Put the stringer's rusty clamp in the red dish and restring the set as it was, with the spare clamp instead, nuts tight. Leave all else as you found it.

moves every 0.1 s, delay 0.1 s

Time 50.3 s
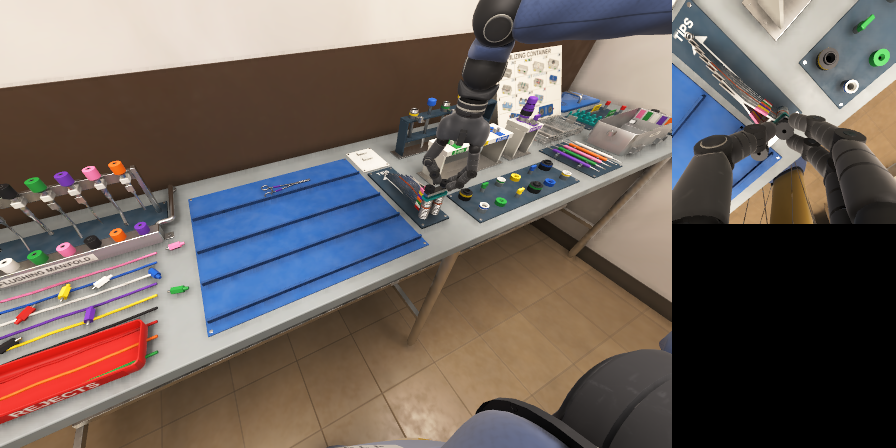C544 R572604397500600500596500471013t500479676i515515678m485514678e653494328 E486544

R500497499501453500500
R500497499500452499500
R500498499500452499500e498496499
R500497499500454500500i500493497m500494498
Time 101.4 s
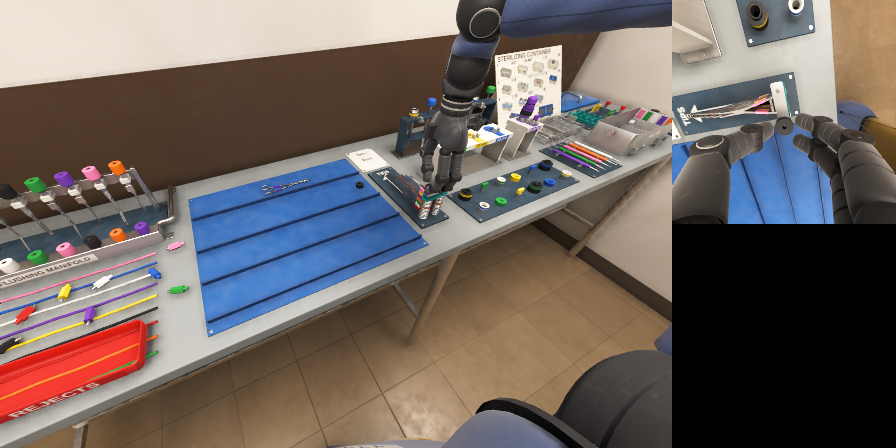C544 R561601392499600500512500401026t500475676i515524678m485523678e649493331 E486544

R500498499499547500500
R499498499500546500500e501505502
R499499499500546500500
R499499498500547500500e502506501
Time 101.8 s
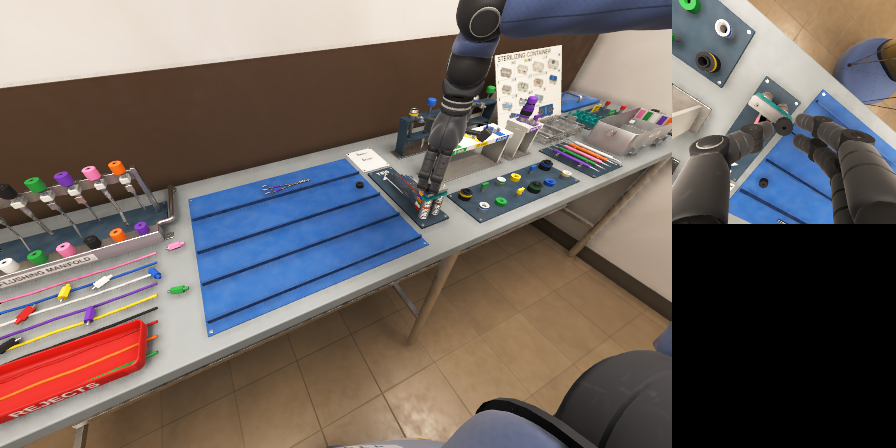C544 R561601392499600500436500423026t500475676i515524678m485523678e650496332 E486544

R499499498500547500500
R499498499500547500500e501505502
R499498499499547500500
R499498499499547500500e502506502
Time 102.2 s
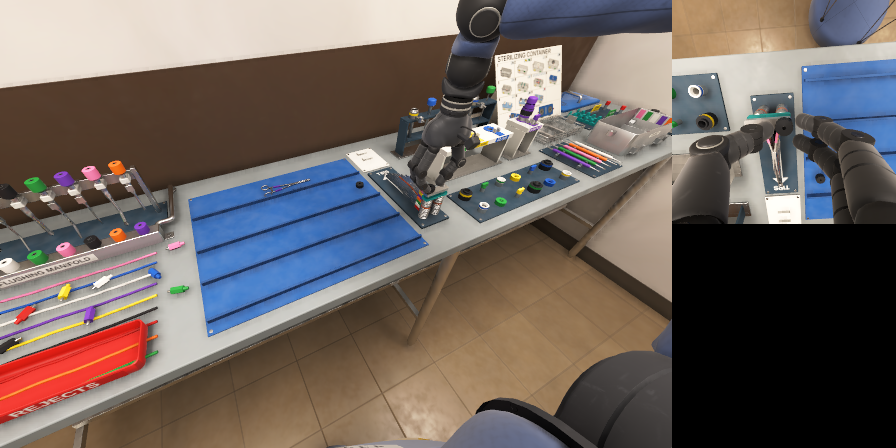C544 R561601391500600500403500477026t500475676i515524678m485523678e650497332 E486544

R499499499500547500500
R499499498500546500500e501505501
R499499498500546500500
R499498499500547500500e502505501
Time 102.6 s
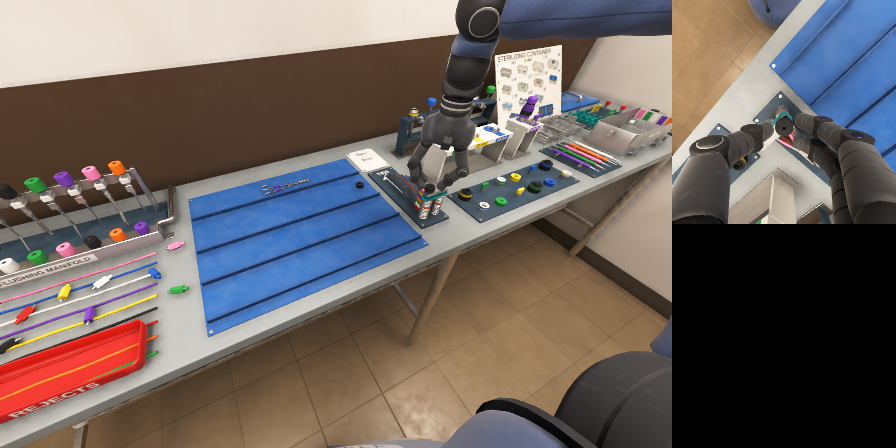C544 R561601391500600500416500555026t500475676i515524678m485523678e651499333 E486544

R500498499500547500500
R499499499500547500500e502506501
R499501499500547500500
R499502499500546500500e503507501
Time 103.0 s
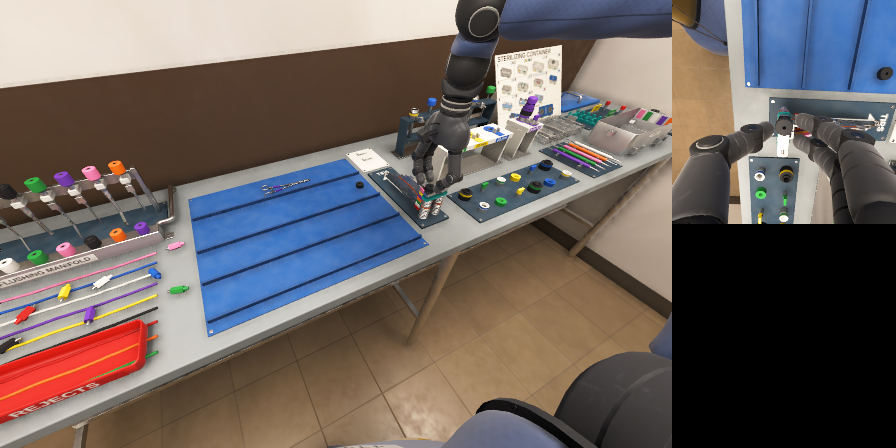C544 R561601392500600500465500594026t500475676i515524678m485523678e651500334 E486544

R499504498500535500500
R499505498500521500500
R499503499500510500500
hold
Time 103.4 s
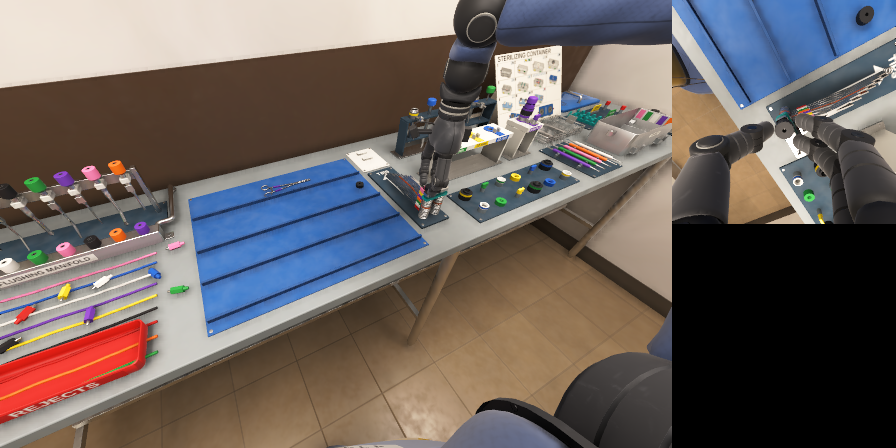C544 R561603391500600500510500599026t500475676i515524678m485523678e651502334 E486544

hold
R499499498500499500500t500502500i500497500m500497500
R499499498500498500500t500504500i500494500m500495500
R499499498500498500500t500504500m500495500
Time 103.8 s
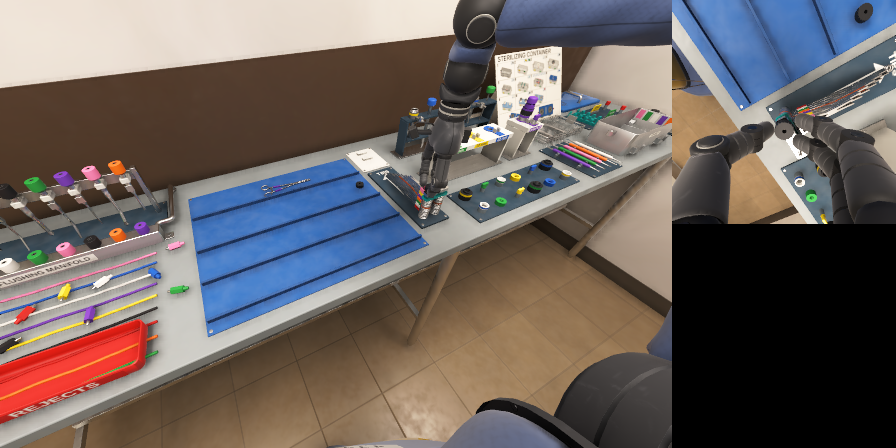C544 R561603391500600500510500599022t500477676i515522678m485521678e651502335 E486544

R499498498500498500500t500504500i500494500m500495500
R499498499500497500500t500499500i500494500m500495500
R500498499500497500500i500494500m500495500
R500499499500496500500t500501500i500499500m500499500
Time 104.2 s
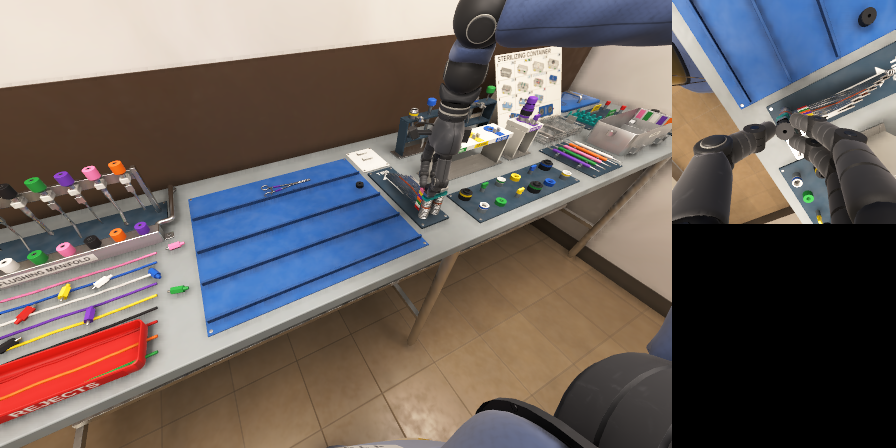C544 R561603391500600500507500600017t500478677i515516679m485517678e651502335 E486544

R499499498500491500500t500506498i500498498m500498498e501499499
R499499498501477500500t500510497i500495497m500496498
R499498499501462500500t500508497e501499498
R499498499500455500500
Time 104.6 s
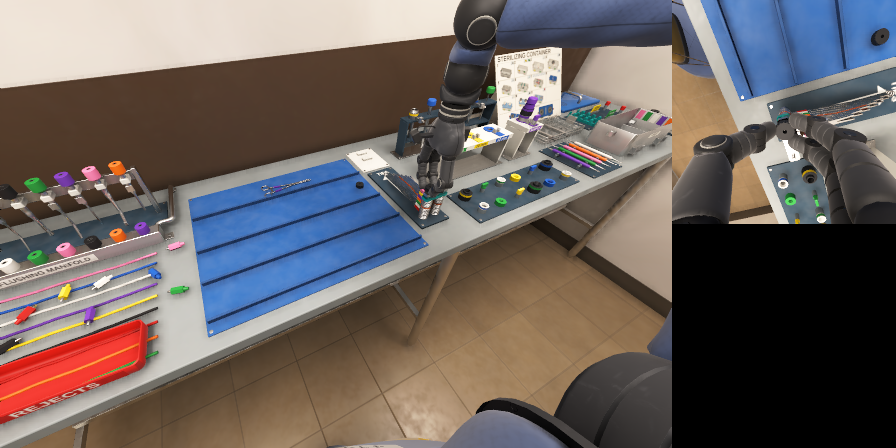C544 R561604391500600500480500598014t500479676i515515678m485516678e651502334 E486544

R499498499500454500500t500508497i500494498m500494498e499498499
R499498499500455500500t500509497
R499498499501455500500i500494498
R499498499501454500500e500498499
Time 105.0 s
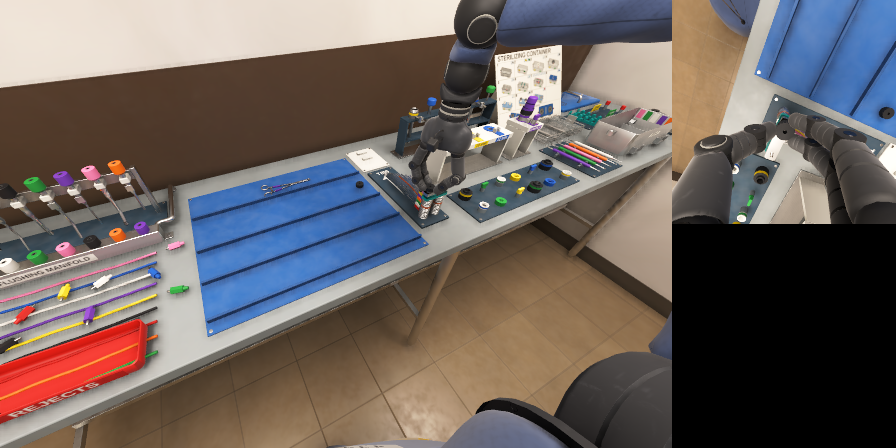C544 R561603391499600500422500562014t500479676i515515678m485516678e651500334 E486544

R498498499500454499500t500510497m500494498
R498498499500454499500e499497500
R498498499500454500500
R498497498500455500500e501499498
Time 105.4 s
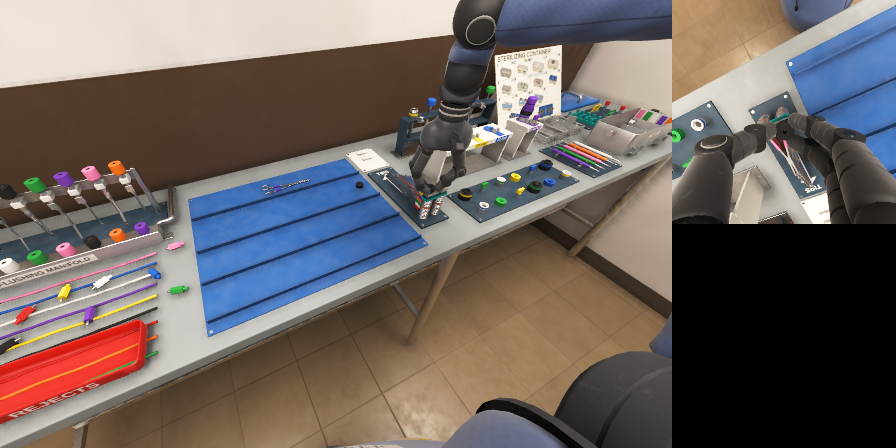C544 R561604391500600500400500496013t500479676i515514678m485515678e650498334 E486544

R498498498501454500500
R498498498501454500500e501498498
R499498498500455500500
R498498498500454500500e499497499
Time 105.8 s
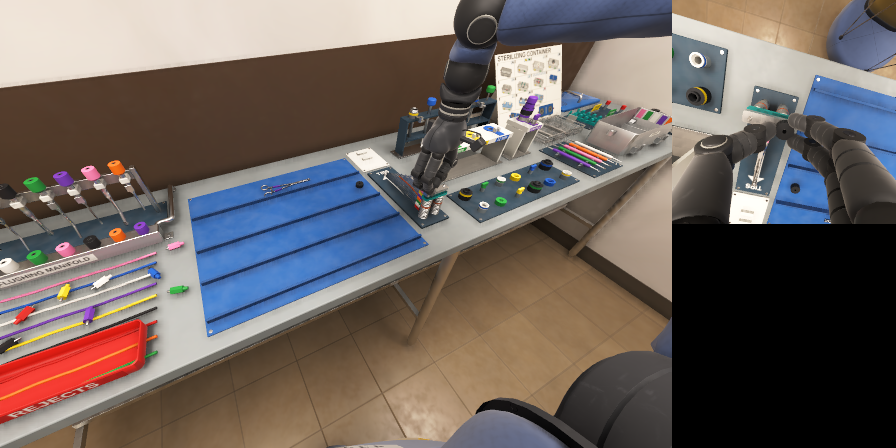C544 R561604391500600500433500426014t500479677i515514678m485515678e649496333 E486544

R498498498500454500500
R498498498500454500500
R499498497500454500500e500498498
R499498497500454500500
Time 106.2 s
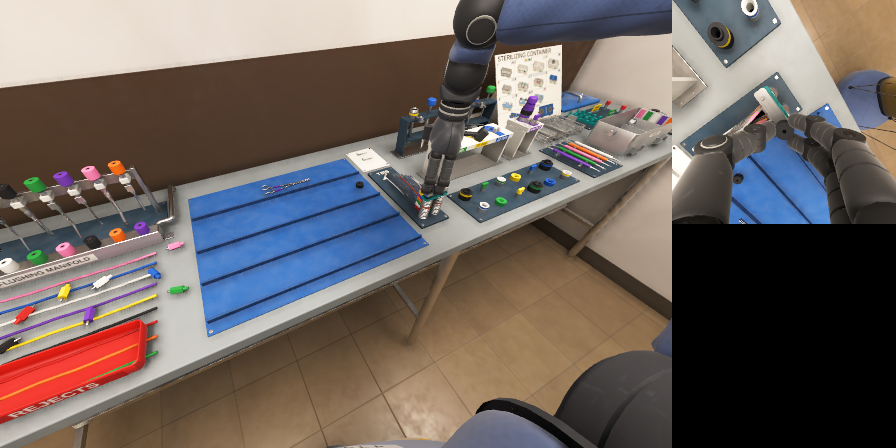C544 R561603391500600500489500401014t500479677i515514678m485515678e649495333 E486544

R499498497500455500500e500498499
R499498497500455500500
R499498497501454500500e500497498
R499498497501454500500
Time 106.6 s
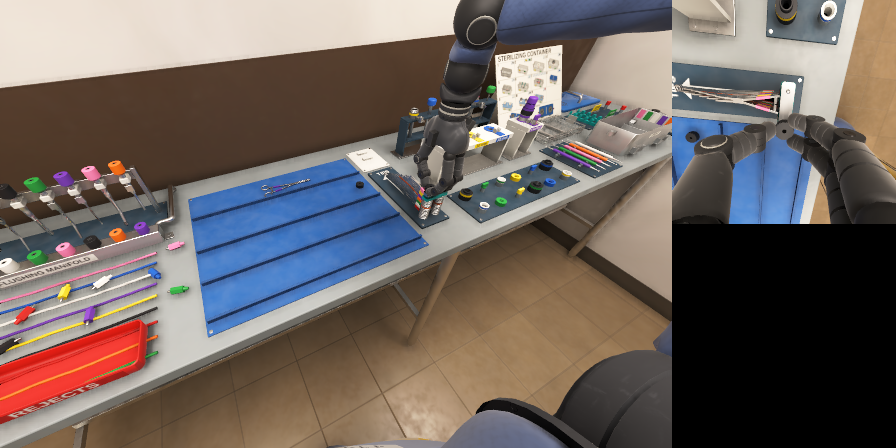C545 R561603391500600500556500417014t500479677i515514678m485515678e648493332 E486544

R499497497500454500500
R500498498500454500500e498497499
R500498498500454499500
R499498497500455499500
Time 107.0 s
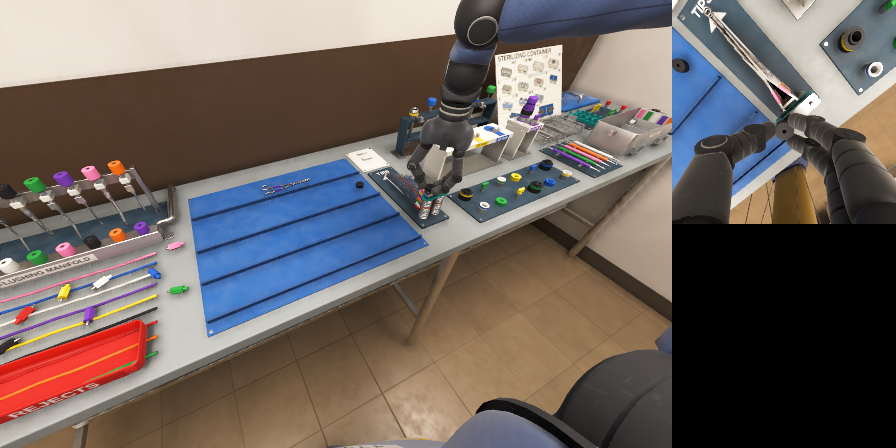C545 R561603391500600500596500473014t500479677i515514678m485515678e648491331 E486544

R500498498500455500500e500498498
R500498498500454500500
R500498498500454500500e500497498
R500498498500454500500
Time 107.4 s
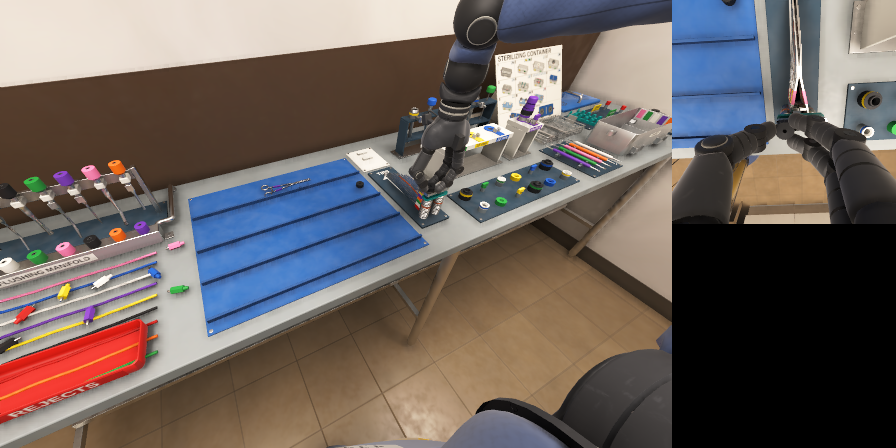C544 R561603391500600500591500542013t500479677i515515678m485515678e647488331 E486544

R500498498500454500500e499496498
R500498498500465500500
R500497499501484500500
R500498499
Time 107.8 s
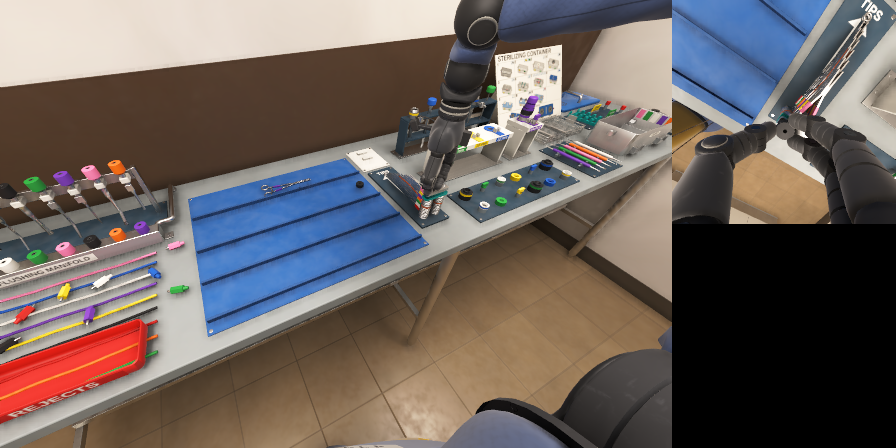C544 R561603391499600500552500585013t500479677i515515678m485515678e646486330 E486544

hold
hold
R500498499500501499500t500505498i500497499m500497499
R500497499500503499500t500501500i500500501m500499500
R500496499500506500500t500499500i500502500m500502500
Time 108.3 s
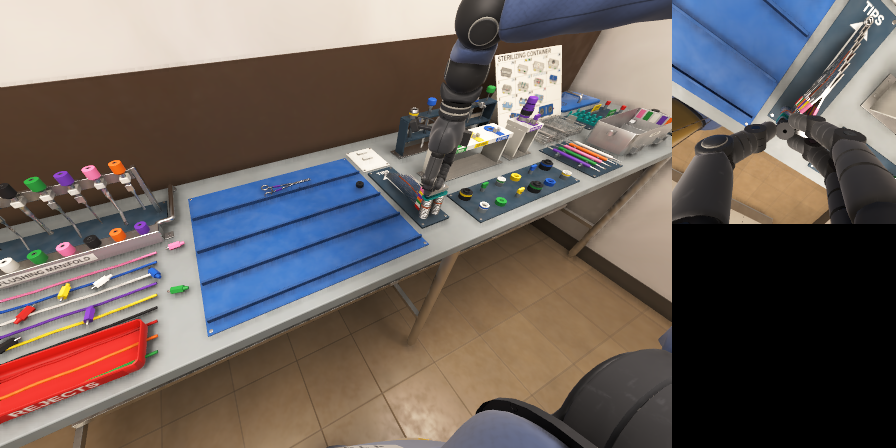C544 R561603391500600500552500585014t500479677i515515678m485515678e646486330 E486544

R500494499500511500500t500498500i500503500m500503500
R500492498500526500500t500497499i500504499m500504499
R499492498500540500500t500496500i500507500m500506500e502503500
R499494499500546500500t500498500m500505500e501503501
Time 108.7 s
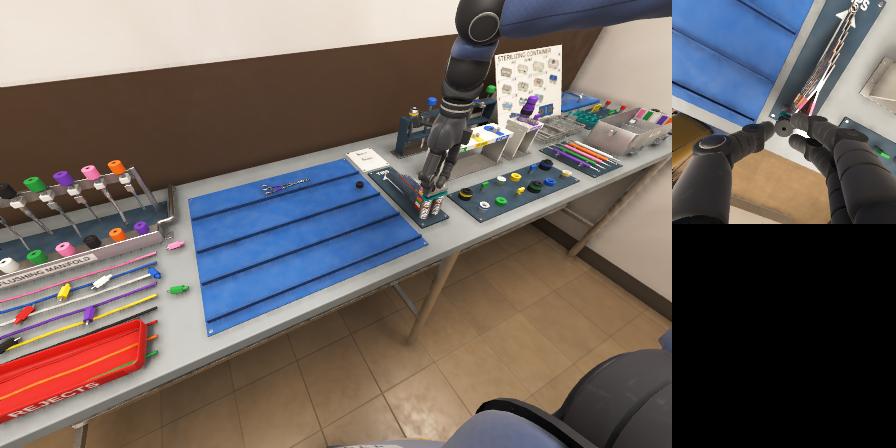C544 R561601391500600500570500572019t500476677i515518678m485518678e647487329 E486544

R498496499500547500500i500504500e502506502
R499499499500548500500t500501500i500501500e503508503
R500499499500548500500m500501500
R499499499500547500500e503507502
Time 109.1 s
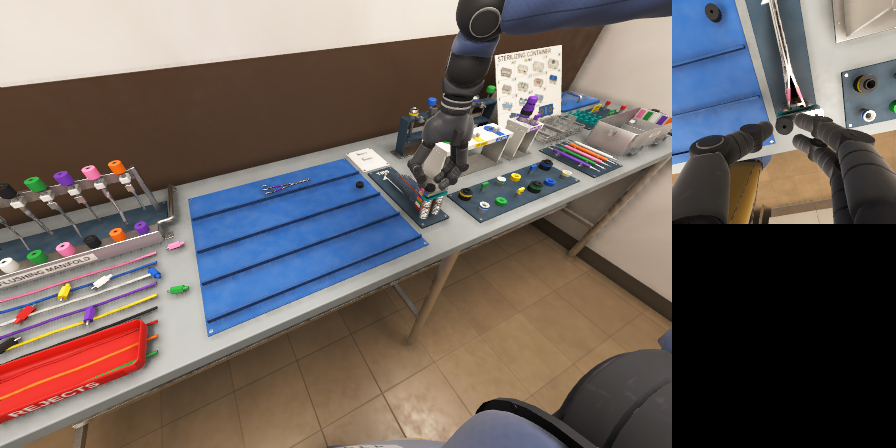C544 R561600391500600500600500507027t500474677i515523678m485523678e647488330 E486544

R499499498500547500500
R499498498500548500500e503507502
R499498499500548500500
R499498499500547500500e502506502
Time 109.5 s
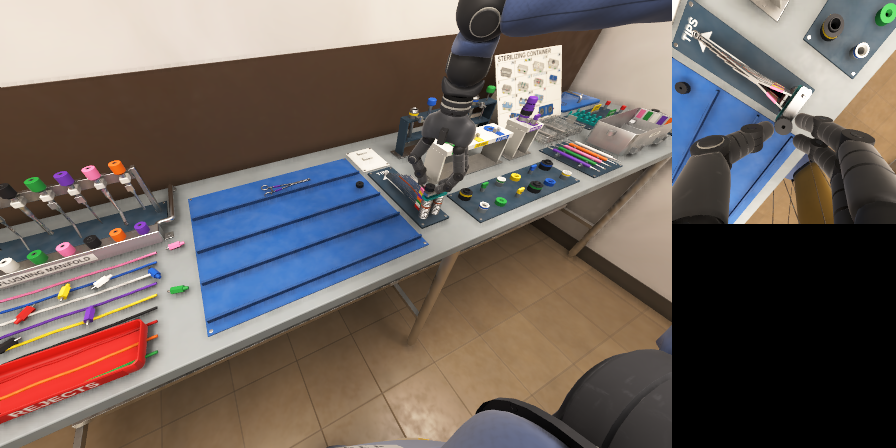C544 R561600391500600500579500438026t500475677i515523678m485523678e648491331 E486544

R499499498500547500500
R499499498500547500500e503506501
R499499499500547500500
R499498499500547500500e502506502
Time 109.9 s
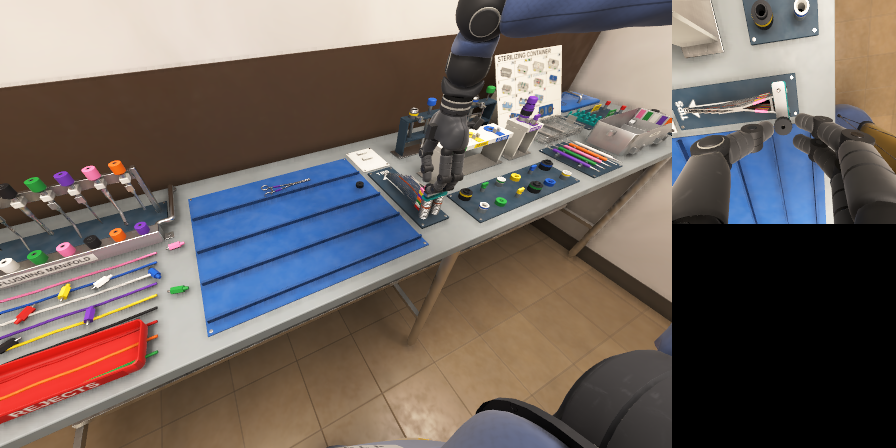C544 R561600391500600500509500400026t500475677i515523678m485523678e649493331 E486544

R499498499500546500500
R499498499500545500500e503506501
R499499498500545500500
R499499498500546500500e503506501
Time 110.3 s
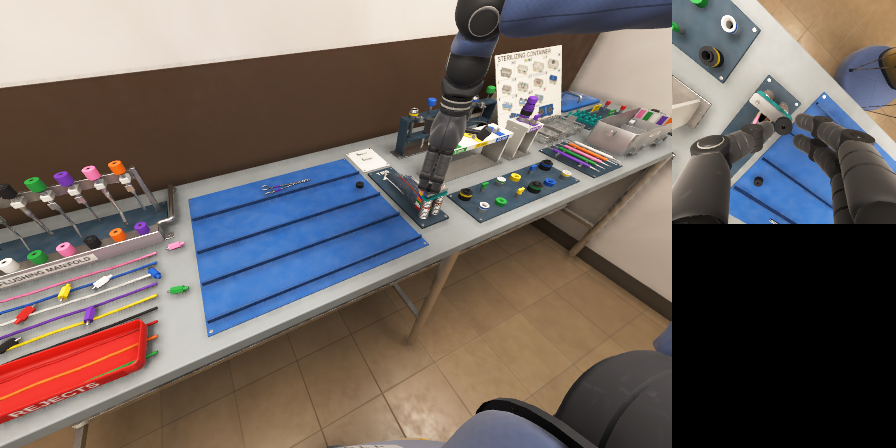C544 R561600391500600500442500419026t500475677i515523678m485523678e649495332 E486544

R500499499500546501500
R500498499500545501500e503505500
R499498499499545500500
R498498499500545500500
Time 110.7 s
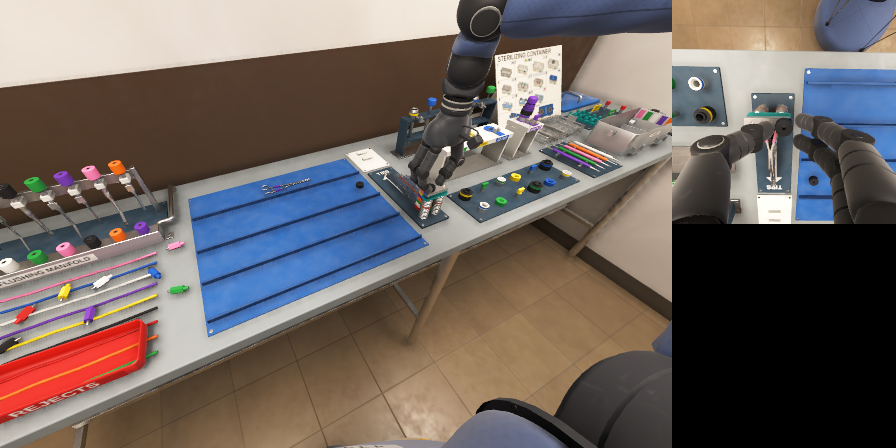C544 R561601391500600500403500476026t500475677i515523678m485523678e650497333 E486544

R499499499500545500500e502506501
R500499498500546500500
R499498498500546500500e502505501
R499499499500545500500
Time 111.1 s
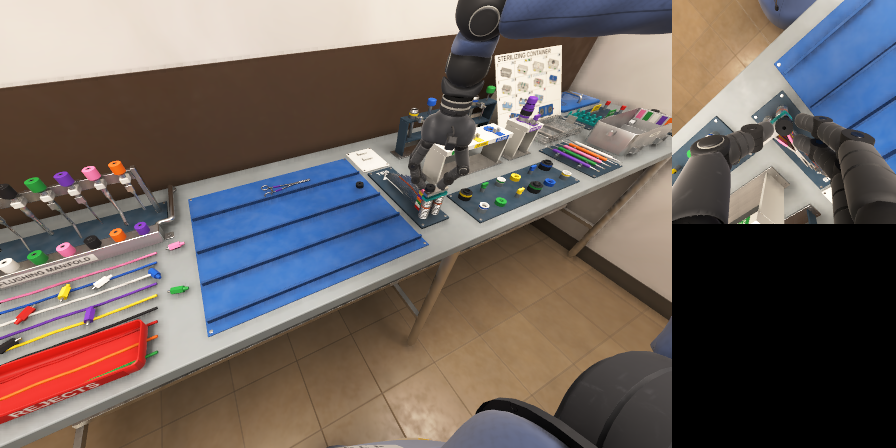C544 R561601391500600500411500545026t500475677i515523678m485523678e650498333 E486544

R499498499500545500500e502505501
R499500499500546500500
R499501499500546500500e502506501
R499503499500539500500
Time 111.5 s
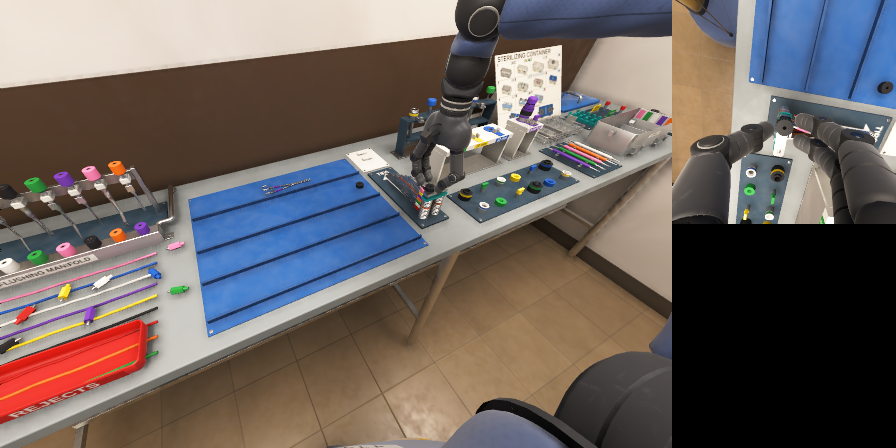C544 R561601391500600500461500592026t500475677i515523678m485523678e651500334 E486544

R499504498500526500500
R499504498500514500500
R499502499
hold
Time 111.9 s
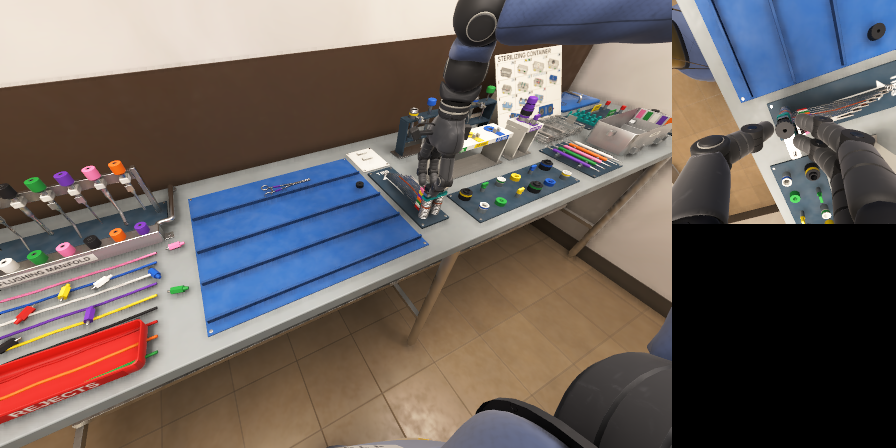C544 R561603391500600500495500600026t500475677i515523678m485523678e651501335 E486544

hold
Rt500504500i500497500m500497500
R500498499500498501500t500506500i500495500m500495500
Ri500495500
